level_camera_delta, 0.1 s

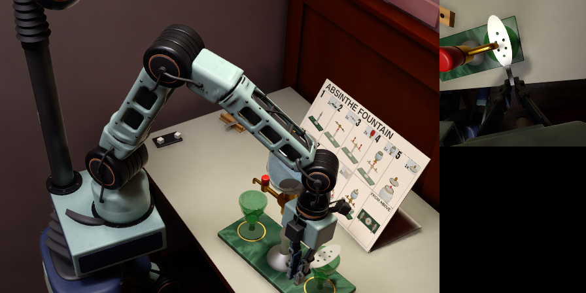R 168 1083 891, -9 99 -6, 64 1 -77, 10. Base. Camera 1222, 0 63 77, 100 0 0

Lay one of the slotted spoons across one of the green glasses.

R500502500500500500511 B500500500
